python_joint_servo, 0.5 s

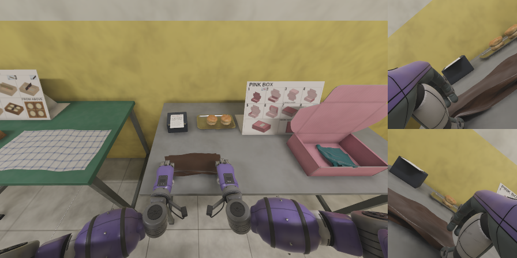R joints 47 44 -89 113 -44 -73 104, 423 -112 28, 56 1 -83, 83 2 56, 28, tips 15 25 124, 21 68 125, 4 68 125, -12 68 121. L joints 32 39 -71 112 -49 -69 94, 417 101 26, 56 2 -83, -83 -2 -56, 27, tips 15 -26 124, 21 -68 125, 4 -68 125, -13 -68 122. Torso joints 487. Base. Head 0 45. Camera 137 0 582, 71 0 -71, 0 -100 0
right.servo_j([0.821, 0.770, -1.552, 1.971, -0.775, -1.273, 1.809])
right.gripper.move(0.028)
right.move_thumb(0.015, 0.025, 0.124)
right.move_index(0.021, 0.068, 0.125)
right.move_middle(0.004, 0.068, 0.125)
right.move_ring(-0.012, 0.068, 0.121)
left.servo_j([0.553, 0.677, -1.246, 1.960, -0.859, -1.202, 1.641])
left.gripper.move(0.027)
left.move_thumb(0.015, -0.026, 0.124)
left.move_index(0.021, -0.068, 0.125)
left.move_middle(0.004, -0.068, 0.125)
left.move_ring(-0.013, -0.068, 0.122)
torso.move(0.487)
base.move(0.000, 0.000, 0.000)
head.move(-0.002, 0.784)

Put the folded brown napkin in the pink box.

right.servo_j([0.824, 0.831, -1.529, 2.153, -0.630, -1.337, 1.683])
right.gripper.move(0.048)
right.move_thumb(0.015, 0.013, 0.124)
right.move_index(0.021, 0.081, 0.125)
right.move_middle(0.004, 0.080, 0.125)
right.move_ring(-0.012, 0.082, 0.121)
left.servo_j([0.551, 0.724, -1.244, 2.137, -0.716, -1.299, 1.512])
left.gripper.move(0.046)
left.move_thumb(0.015, -0.014, 0.124)
left.move_index(0.021, -0.080, 0.125)
left.move_middle(0.004, -0.080, 0.126)
left.move_ring(-0.013, -0.081, 0.122)
